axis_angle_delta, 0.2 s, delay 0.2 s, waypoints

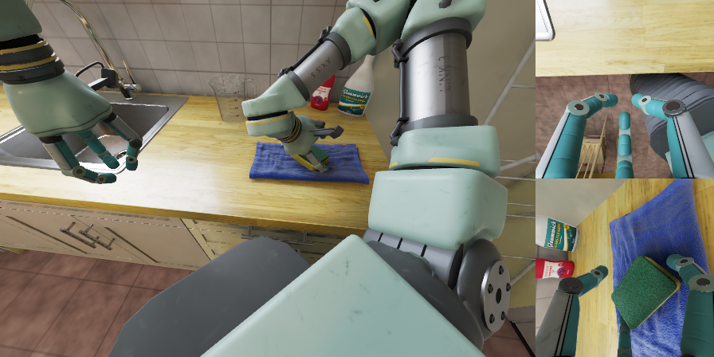R 355 -384 54, 9 -74 -67, -8 67 -74, 105, tips 0 -36 152, 63 36 146, -63 36 146. L 428 50 150, 0 0 -100, -21 -98 0, 24, tips 0 20 146, 17 -10 147, -17 -10 147. Camera 91 -45 373, 55 -37 -74, -56 -83 0

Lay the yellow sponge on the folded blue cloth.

right position: 0.0 0.0 2.0; rotation: -0.27 0.51 0.82 0.8; gripper: 11.4; thumb: 0.0 -1.5 0.1; index: 0.0 0.0 0.0; middle: 0.0 0.0 0.0
left position: 0.0 0.0 0.0; rotation: -0.88 -0.42 -0.22 0.7; gripper: 6.1; thumb: 0.0 2.1 0.0; index: 1.9 -1.0 0.0; middle: -1.9 -1.1 0.0
